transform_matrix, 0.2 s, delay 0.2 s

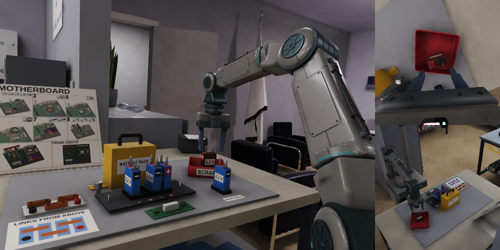R 619 -152 110, 0 0 -100, -37 -93 0, 64. Base. Camera -85 383 289, 85 -52 -12, -52 -85 6
matrix: 0.929 -0.370 0.003 0.619 -0.370 -0.929 0.000 -0.152 0.003 -0.001 -1.000 0.110; gripper: 0.064
base: 0.000 0.000 0.000

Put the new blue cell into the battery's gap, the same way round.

matrix: 0.776 -0.631 -0.004 0.586 -0.631 -0.776 -0.003 -0.139 -0.002 0.005 -1.000 0.119
